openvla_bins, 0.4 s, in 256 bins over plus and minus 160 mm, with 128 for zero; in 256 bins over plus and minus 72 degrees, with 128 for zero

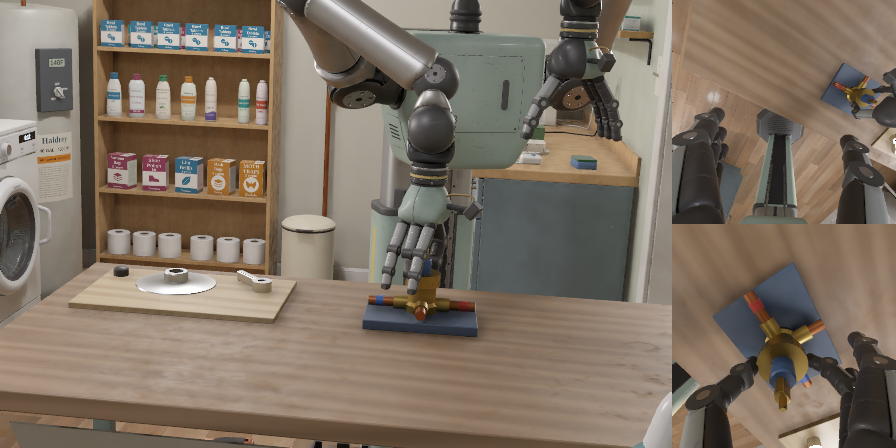R 140 79 1611, -4 98 21, -53 16 -83, 48, tips 0 -35 145, 23 78 145, 0 30 146, -23 78 145. L 383 -154 1638, -4 97 23, -96 2 -27, 126, tips 0 76 145, 23 -74 147, 0 -74 147, -23 -74 147. Base. Camera 1393, 4 -97 -22

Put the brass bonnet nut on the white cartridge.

130 129 129 128 128 128 67 128 128 128 128 128 128 128 128 128 128 128 128 128 128 128 128 128 128 255 128 128 128 128 128 128 128 128 128 128 128 128 128 128 128
